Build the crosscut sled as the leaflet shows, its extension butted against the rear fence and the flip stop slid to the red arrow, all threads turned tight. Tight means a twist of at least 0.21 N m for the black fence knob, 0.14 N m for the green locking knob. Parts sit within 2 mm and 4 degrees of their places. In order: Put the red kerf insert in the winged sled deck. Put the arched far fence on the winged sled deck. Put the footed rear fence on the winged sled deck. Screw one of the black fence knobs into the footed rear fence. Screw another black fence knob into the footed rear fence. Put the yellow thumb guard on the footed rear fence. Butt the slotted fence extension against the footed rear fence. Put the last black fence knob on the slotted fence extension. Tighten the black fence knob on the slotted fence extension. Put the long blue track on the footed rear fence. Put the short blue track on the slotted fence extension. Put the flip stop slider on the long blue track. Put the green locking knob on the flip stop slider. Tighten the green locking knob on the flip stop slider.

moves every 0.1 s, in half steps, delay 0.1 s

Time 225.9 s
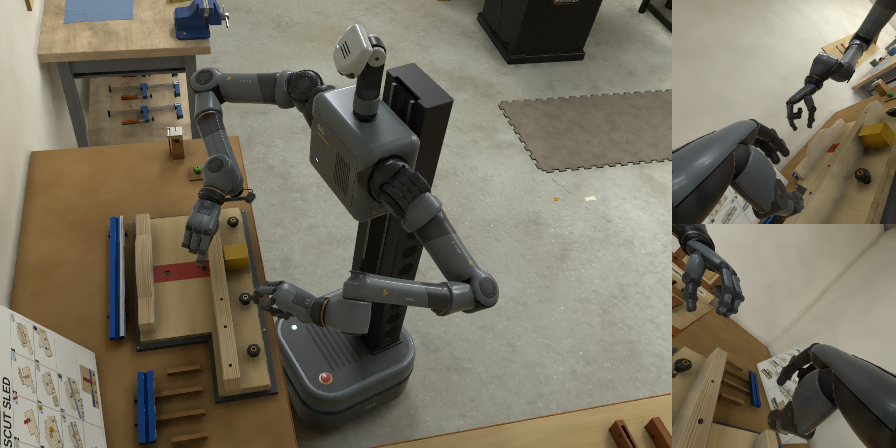C546 R443812513482584450488447416020t517521624i526571625m506544575r487540567e436782646 L487814478446581521577558472051t517487624i527420624m506420625r487460566e610811491

R443492607481488493500 L384492531496484487500t500501500e414448408
R450494613486490493500 L382492532496482487500e389486429
R455496615488492494500 L383492534495482485500e367522453
R462498616491494495500 L384494536495482485500e352540473
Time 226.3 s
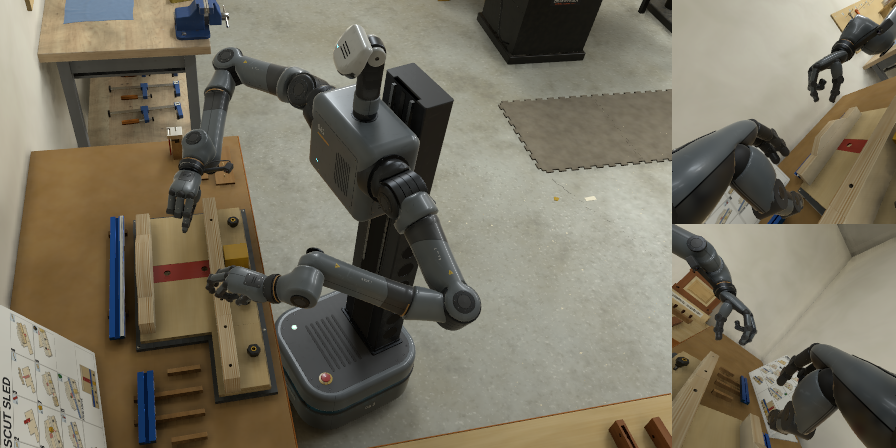C546 R432809536490577437493436423020t517521624i526571625m506544575r487540567e450782672 L461813485454588512585548479051t517487624i527419625m506419625r487460567e591801471

R469500617 L385496537495482485500
R478500608499498498500 L393496540496484487500
R485500598 L404498541498484486500
R490502596499500498500e566486541 L409502541498484486500
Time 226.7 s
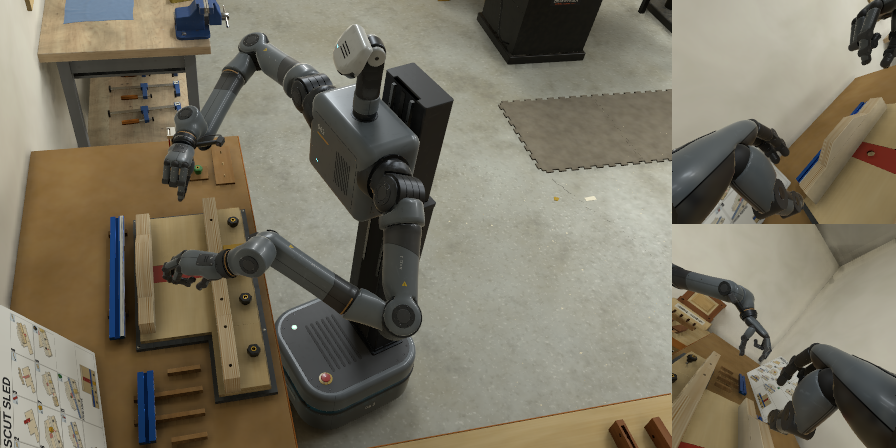C546 R425808561493574434493433426020t517521624i526571625m506544575r487540567e467778689 L436813493464593505593536489051t517487624i527419625m506419625r487460567e558807468

R495504600e572502539 L407504547498484486500
R495508609e581500539 L403508553499484485500
R498510616e583504534 L401512561500482482500
R503510618e582506527 L401518567499482480500
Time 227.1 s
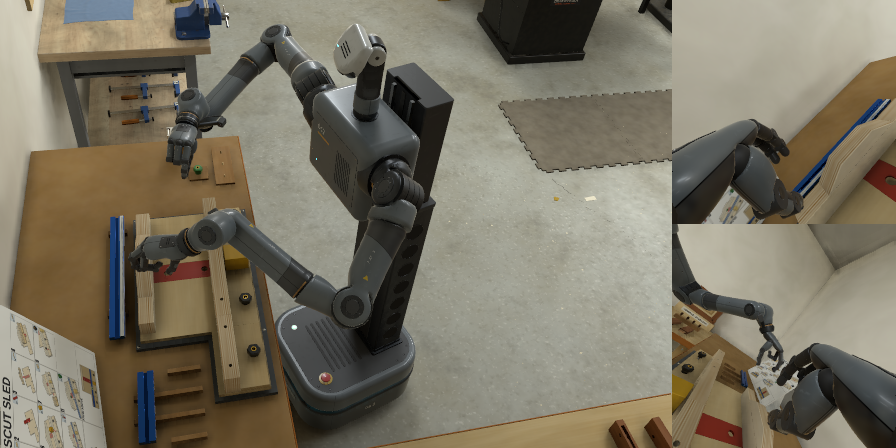C546 R424809583493574433493433426020t517521624i526571625m506544575r487540567e483776697 L416814503476597501597524500051t517487624i527419625m506419625r487460567e531806474

R507510616e577504521 L405528574500482482500
R509512607e569516514 L410538576501482484500
R507514590e556532506 L419552572501482484500
R505514571e545538501 L430562567502484486500
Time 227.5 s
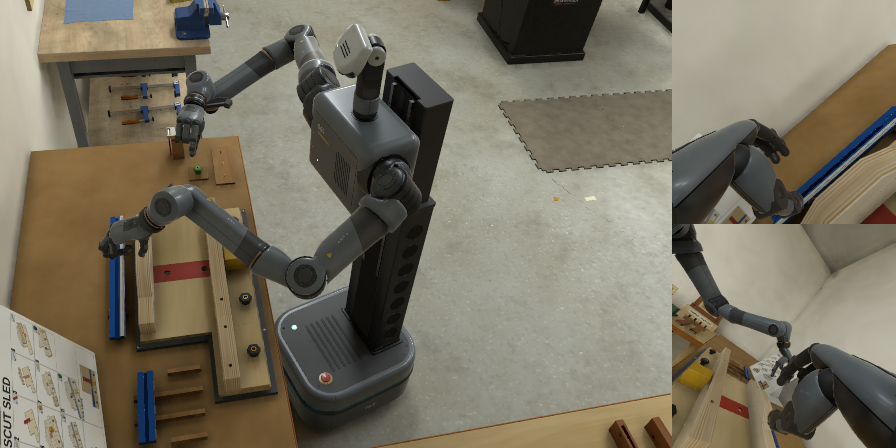C546 R426810605493574433493433426020t517521624i526571625m506544575r487540567e501778702 L399819517489599499599511512051t517487624i527419625m506419625r487460567e507800491

R505516553e528528498 L448572554502488490500
R504516536e517516499 L464572537501492493500
R501510517e508512498 L481564520
R502502504 L492552511
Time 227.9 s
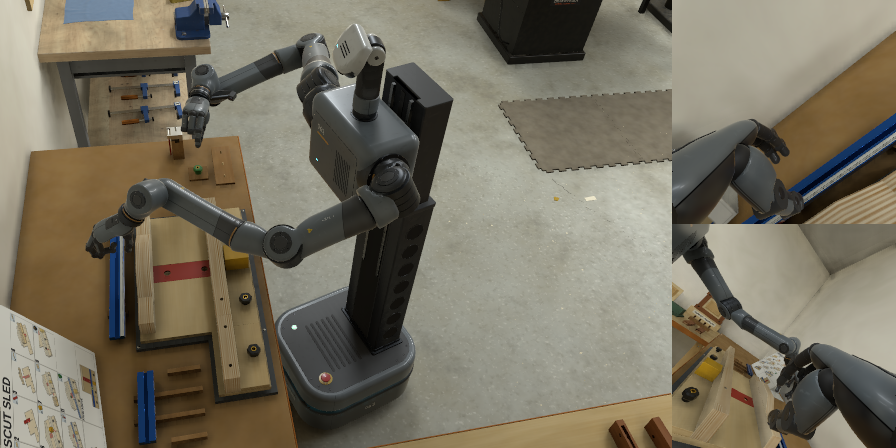C546 R428814619493574433493433426020t517521624i526571625m506544575r487540567e508784702 L385835531501600500597499523051t517487624i527419625m506419625r487460567e495796509

L497542504
L499528503
hold
hold
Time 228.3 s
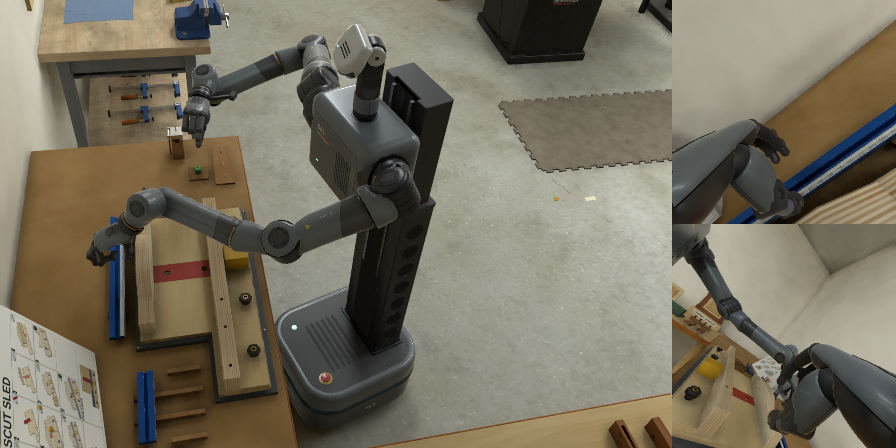C546 R428814619494574433493433426020t517521624i526571625m506544575r487540567e509785702 L384844532501600500597499523051t517487624i527419625m506419625r487460567e495798513

L500500500
hold
R500500500
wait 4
L499500498
hold
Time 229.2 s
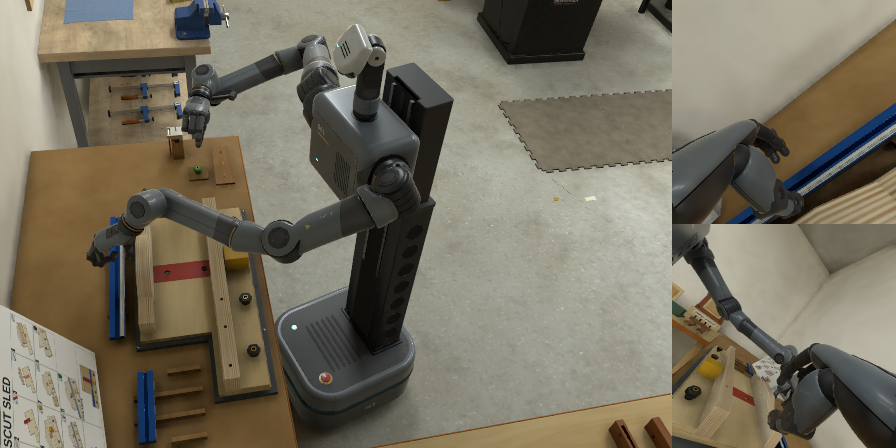C546 R428814619494574433493433426020t517521624i526571625m506544575r487540567e509785702 L383845532500600500597500523051t517487624i527419625m506419625r487460567e495798513

L498500501
hold
hold
L501518497500502500500
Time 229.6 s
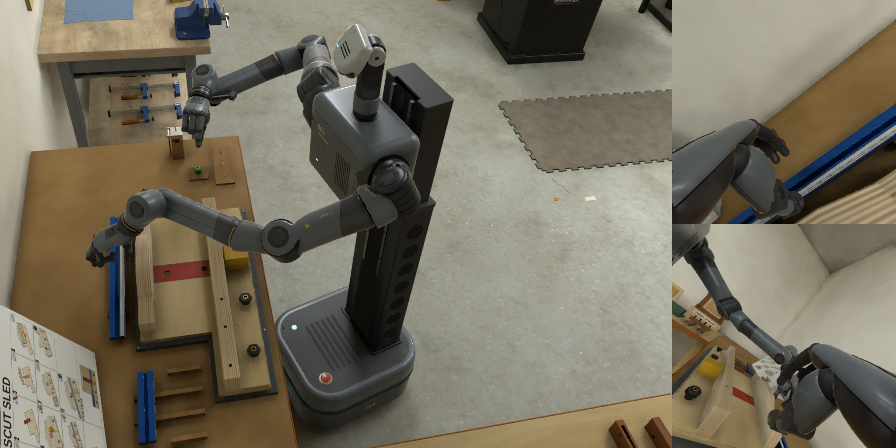C546 R428814619494574433493433426020t517521624i526571625m506544575r487540567e509785702 L383845532500600500597500523051t517487624i527419625m506419625r487460567e495798514

L500538496498504501500
L499548498499504503500
L499548498
L501540497
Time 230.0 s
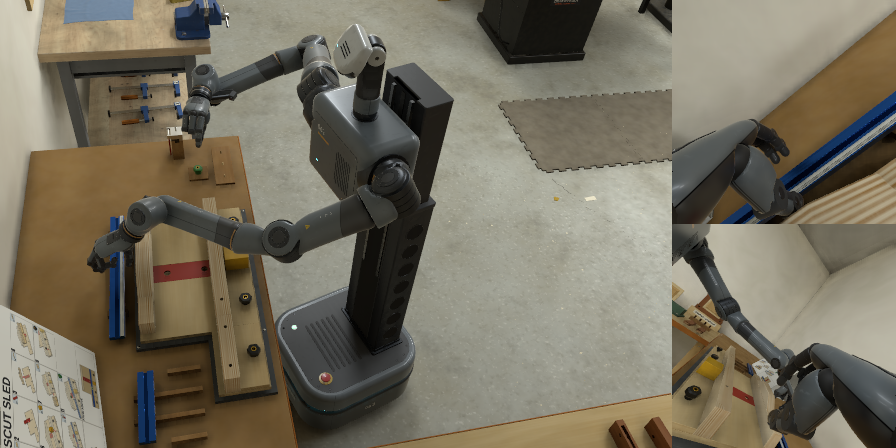C546 R428814619494574433493433426020t517521624i526571625m506544575r487540567e509785702 L383851532500600499598500521051t517487624i527419625m506419625r487460567e495800515

L500530500
L500516500
L500504500
hold
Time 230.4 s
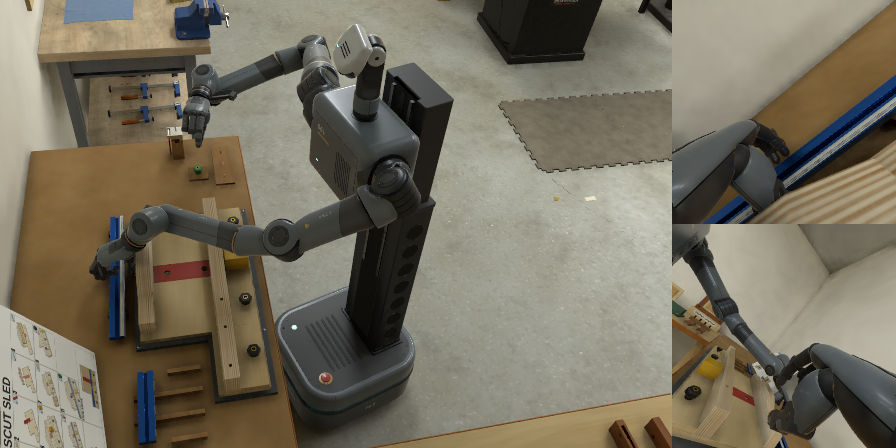C546 R428814620494574433493433426020t517521624i526571625m506544575r487540567e509785702 L383858532499600500598501521051t517487624i527419625m506419625r487460567e496802518

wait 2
Lt500494500i499506500m500506500
Lt500489500i499511500m500511500
Lt500488500i499512500m500512500
Lt500497499i500501500m500502499
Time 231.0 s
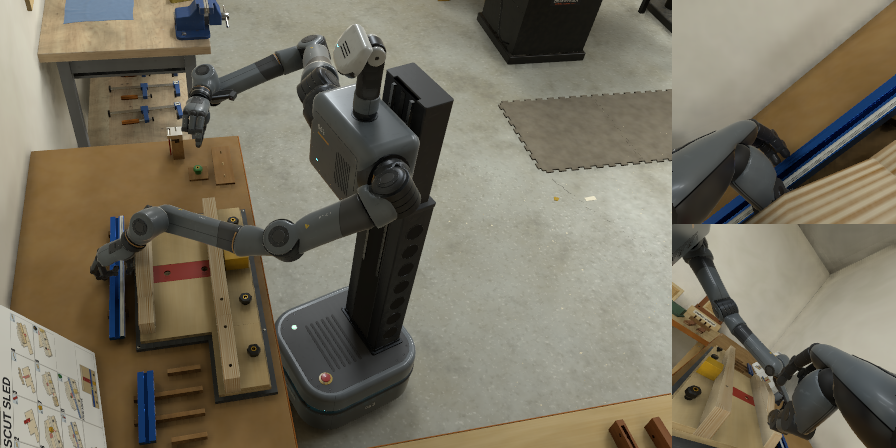C546 R428814620494574433493433426020t517521624i526571625m506544575r487540567e509785702 L383858532499600500598501521046t517485624i526422625m506422625r487460567e496802518

Lt501489497i500503499m500503498r500500498
Lt502477493i499509497m500509496r500500497
Lt503470490i499514496m500514495
Lt503473491r500500497
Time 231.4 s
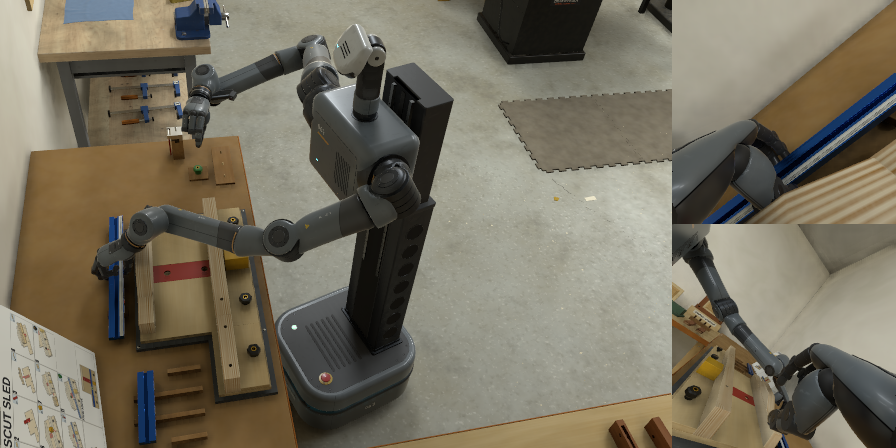C546 R428814619494574433493433426020t517521624i526571625m506544575r487540567e509785702 L383858532499600500598501521031t517476623i526428624m506428624r487460564e496802518

Lt503471491i499517496m500516495r500500497
Lr500500497
Lr500500497
Li499515496r500500497
Lt503473492i499514497m500514496
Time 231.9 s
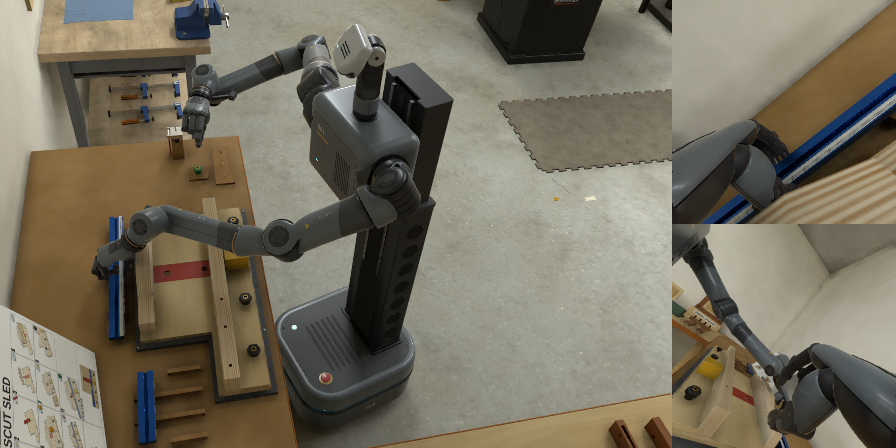C546 R428814619494574433493433426020t517521624i526571625m506544575r487540567e509785702 L383858532499600500598501521031t517476623i526429624m506429624r487460561e496802518

L502492499t502475493i499513497m500513496r500499498
L502480499t502476493m500512496r500499498
L500462500t502477494i499512497
L500444500t502478494m500511496r500499499
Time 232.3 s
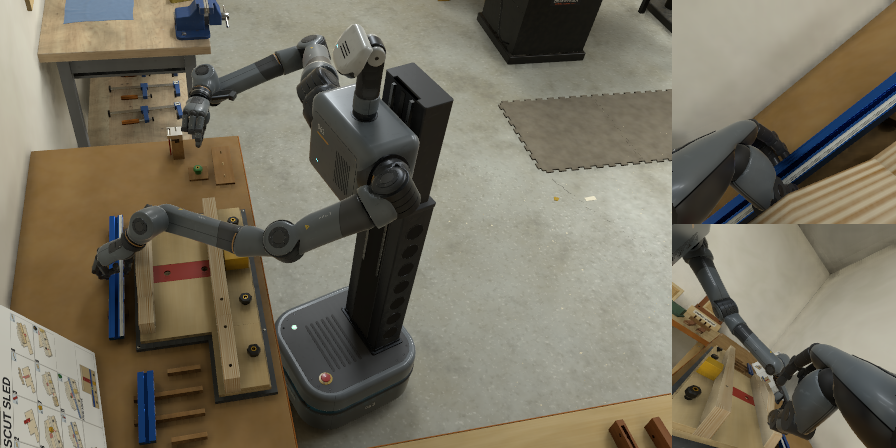C546 R428814619494574433493433426020t517521624i526571625m506544575r487540567e509785702 L383857531499600500598501521031t516477623i526429624m506429624r487459558e496802517

L503426501i499511497
L504412500t503479494r500499499e495472471
L514404502t503478494r500499499
L530404503t503477493m500512496
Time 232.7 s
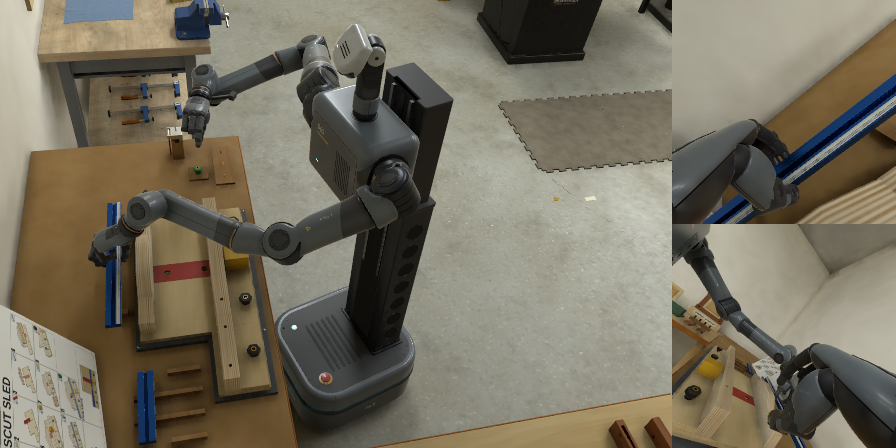C546 R428814619494574433493433426020t517521624i526571625m506544575r487540567e509785702 L383844532499600500598501521031t516477623i526429624m506429624r487458557e495798512

L547412506t503476493i499512497
L564424509t502475493e522496445
L580444510i499513497e531504443
L592462511e538520451
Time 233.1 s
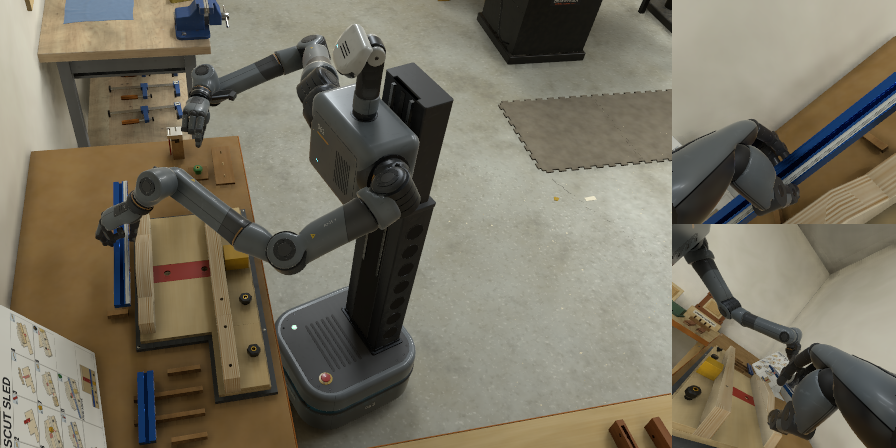C546 R428814619494574433493433426020t517521624i526571625m506544575r487540567e509785702 L391824533499600500598501521031t517477623i526429624m506429624r486457556e499796501

L597476513501500497500e542528458
L600490514e545530461
L600502514e547522460
L600512514e549524463
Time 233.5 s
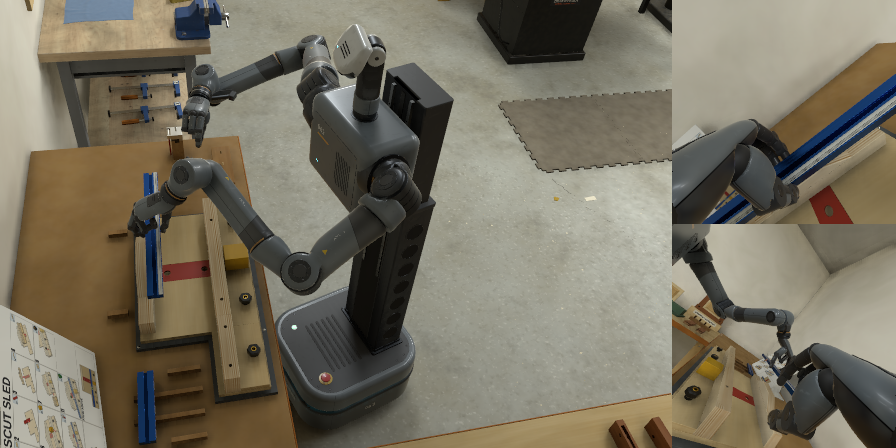C546 R428814619494574433493433426020t517521624i526571625m506544575r487540567e509785702 L414817535498600500598502521031t516477623i526429624m506429624r486457556e508802491

L598520515e551532473
L595528514e554536479
L588532513t503476493i499512497e553532481
L576534510
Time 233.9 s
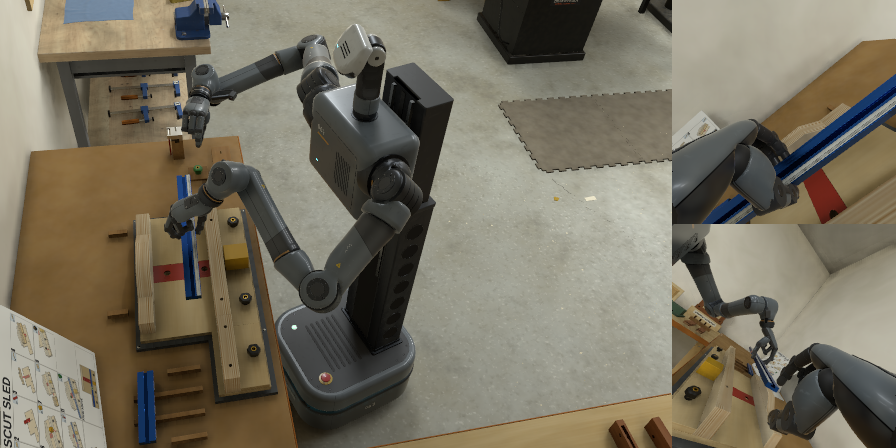C546 R428814619494574433493433426020t517521624i526571625m506544575r487540567e509785702 L435821538498600500598502521031t516477623i526429624m506429624r486457556e520809484

L557534508
L539532508
L520522506
L508510503
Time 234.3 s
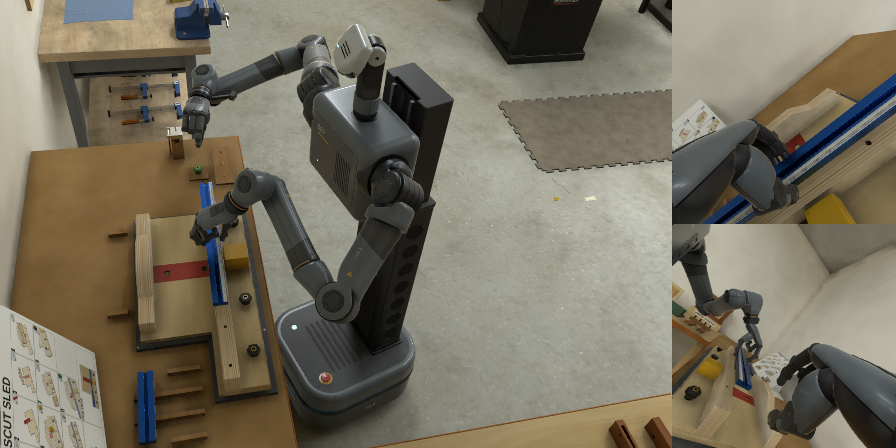C546 R428814619494574433493433426020t517521624i526571625m506544575r487540567e509785702 L448828540499600499598501521031t516477623i526429624m506429624r486457556e529814481

hold
hold
hold
hold
L498512501502500499500
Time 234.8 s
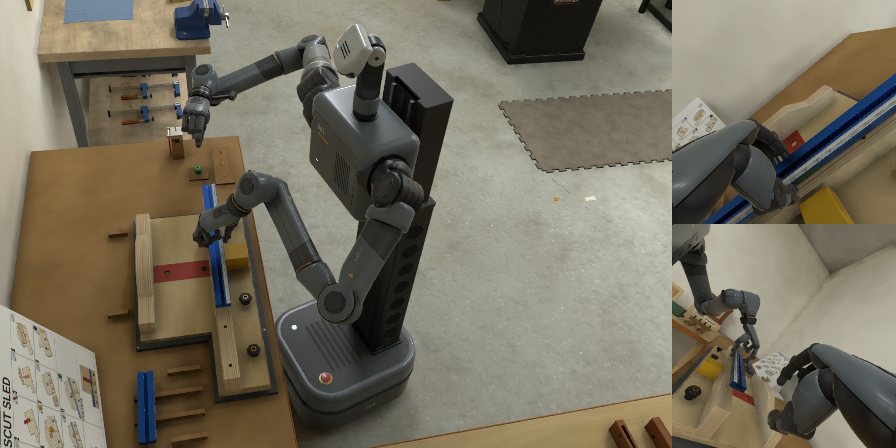C546 R428814619494574433493433426020t517521624i526571625m506544575r487540567e509785702 L449830540499600499598501521031t516477623i526429624m506429624r486457556e530814481

L496524502
L498526501499500498500
L500522500
L500512500
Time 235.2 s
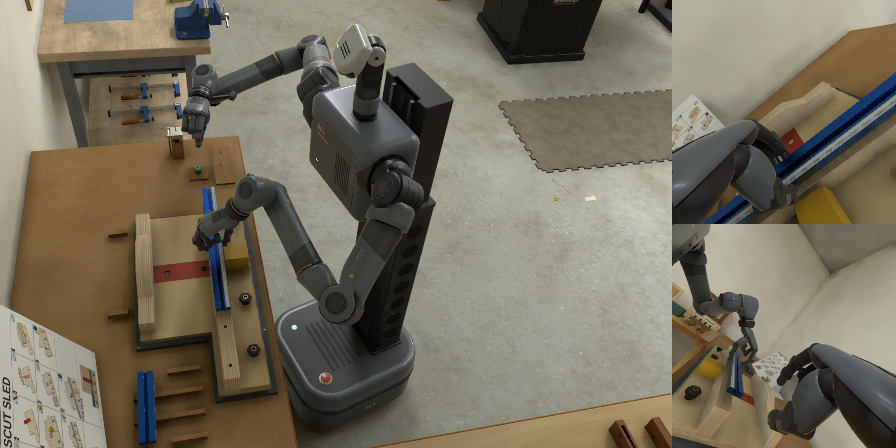C546 R428814619494574433493433426020t517521624i526571625m506544575r487540567e509785702 L449834540501600500598500521031t516477623i526429624m506429624r486457556e531816482

L500502500
hold
hold
hold
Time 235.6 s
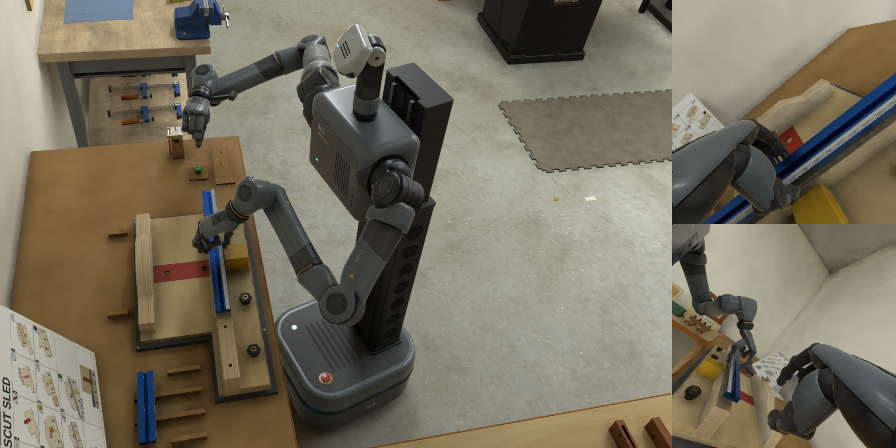C546 R428814619494574433493433426020t517521624i526571625m506544575r487540567e509785702 L448836540501600500598500521031t516477623i526429624m506429624r486457556e531816482

hold
L500500500503500501500
L500502500
L500506500
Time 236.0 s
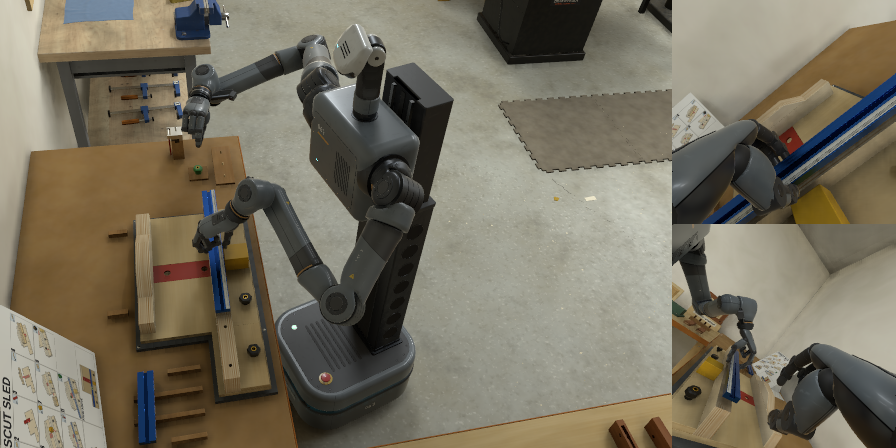C546 R428814619494574433493433426020t517521624i526571625m506544575r487540567e509785702 L448836540500600500598500521031t516477623i526429624m506429624r486457556e532816482

L501508502
L501510502
L501512502
L500514500
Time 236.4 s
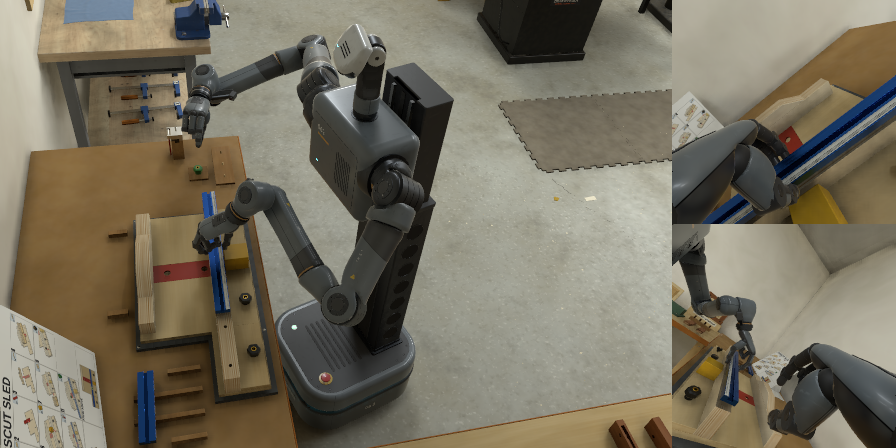C546 R428814619494574433493433426020t517521624i526571625m506544575r487540567e509785702 L448837541500600501598500521031t516477623i526429624m506429624r486457556e532817482

L500498500
hold
hold
hold
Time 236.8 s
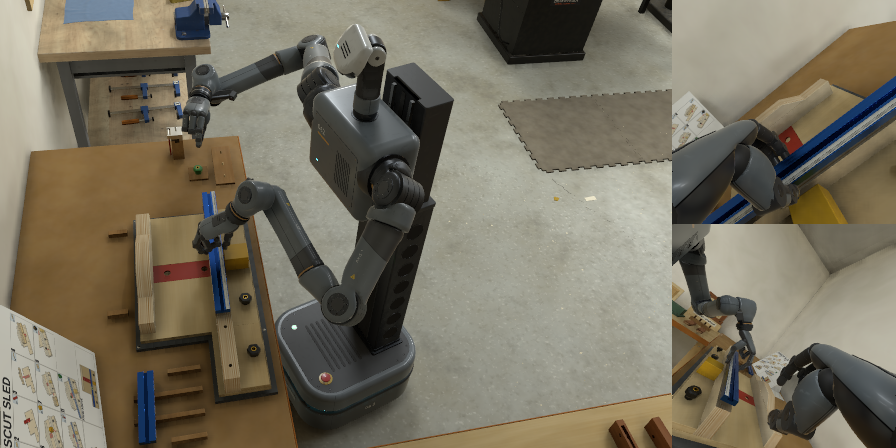C546 R428814619494574433493433426020t517521624i526571625m506544575r487540567e509785702 L448837541500600501598500521031t516477623i526429624m506429624r486457556e532817482

hold
hold
hold
hold
L502502499
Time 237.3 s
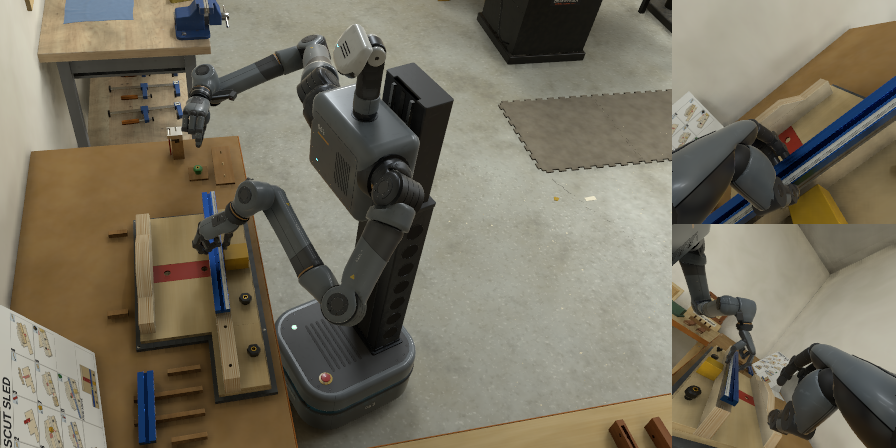C546 R428814619494574433493433426020t517521624i526571625m506544575r487540567e509785702 L448837541500600501598500521031t516477623i526429624m506429624r486457556e532817482

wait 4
L500504500
L500508500
L500512500
L500516500
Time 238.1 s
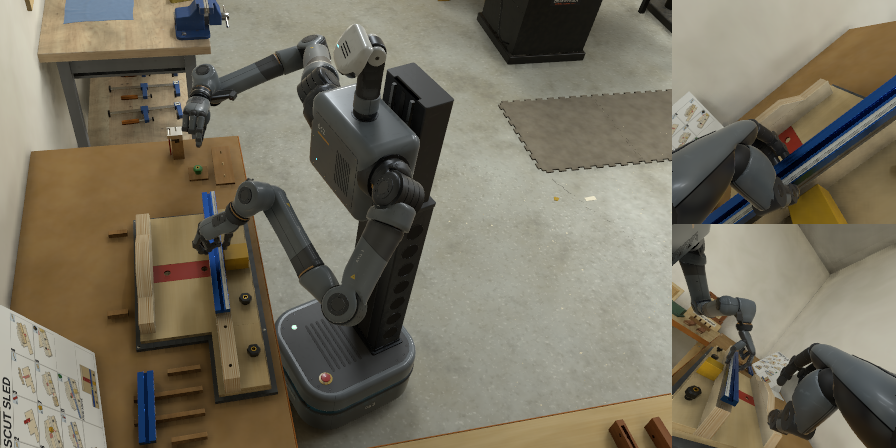C546 R428814620494574433493433426020t517521624i526571625m506544575r487540567e509785702 L448837541500600501598500521031t516477623i526429624m506429624r486457556e532817482

L499500498500500500500
L499498498
hold
L500500500
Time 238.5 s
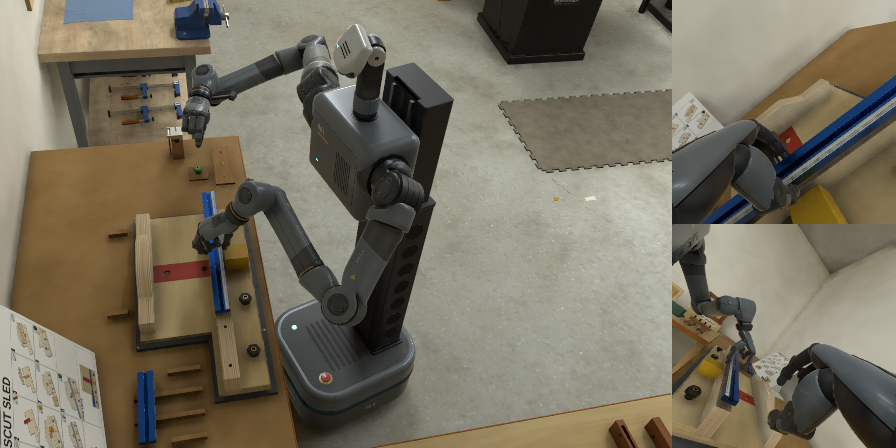C546 R428814619494574433493433426020t517521624i526571625m506544575r487540567e509785702 L448837541500600501598500521031t516477623i526430624m506430624r486457556e533817482

hold
Lt503475492
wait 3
L499500498
Lt503474492m500512496
L501500497
hold
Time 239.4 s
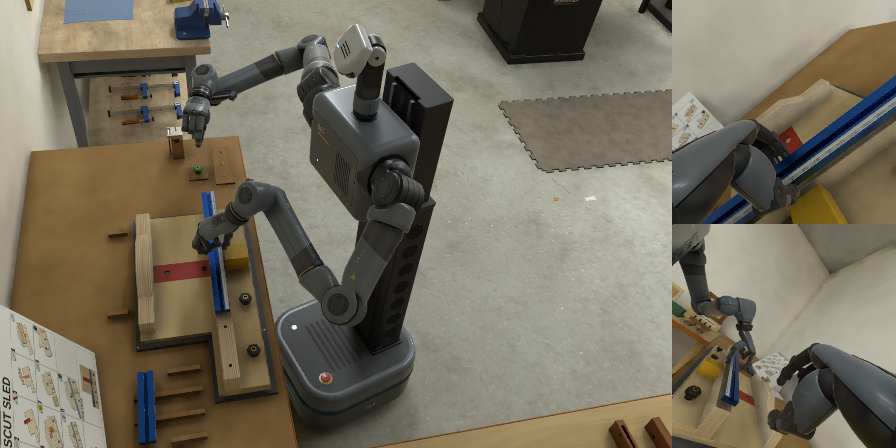C546 R428814620494574433493433426020t517521624i526571625m506544575r487540567e509785702 L448837540500600501598500521031t516477623i526429624m506429624r486457556e533817482

L502500499
L504502500
hold
L503500501
L502500504
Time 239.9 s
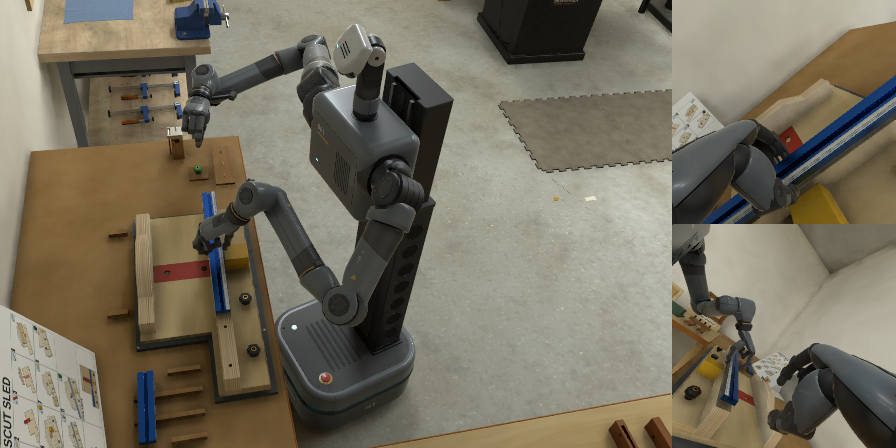C546 R428814619494574433493433426020t517521624i526571625m506544575r487540567e509785702 L448837540499600501598501521031t516477623i526429624m506429624r486457556e533817482

L500502504
hold
L496500502
hold
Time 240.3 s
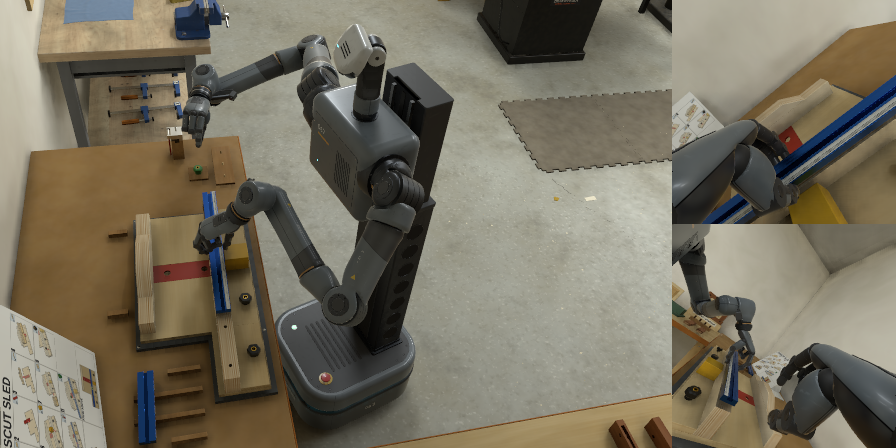C546 R428814619494574433493433426020t517521624i526571625m506544575r487540567e509785702 L449837541499600500598500521031t516477623i526429624m506429624r486457556e533817482

L496500500
hold
L501498497
hold
